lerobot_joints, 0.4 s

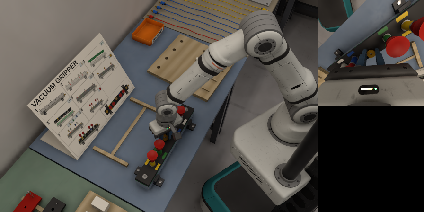R joints -61 30 115 0 35 -117, 291 419 79, 0 1 -100, 4 100 1, 25. Torso joints 489. Base. Camera -238 788 1177, 49 -32 -81, -54 -84 0
{"j1.pos": -61.0, "j2.pos": 30.4, "j3.pos": 114.7, "j4.pos": 0.2, "j5.pos": 34.6, "j6.pos": -116.9, "grip.pos": 22, "t1.pos": 488.5, "forward.pos": 0.0, "left.pos": 0.0, "turn_left.pos": 0.0}

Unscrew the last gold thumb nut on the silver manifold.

{"j1.pos": -61.0, "j2.pos": 30.2, "j3.pos": 114.9, "j4.pos": 0.0, "j5.pos": 34.7, "j6.pos": -166.6, "grip.pos": 20, "t1.pos": 488.6, "forward.pos": 0.0, "left.pos": 0.0, "turn_left.pos": 0.0}
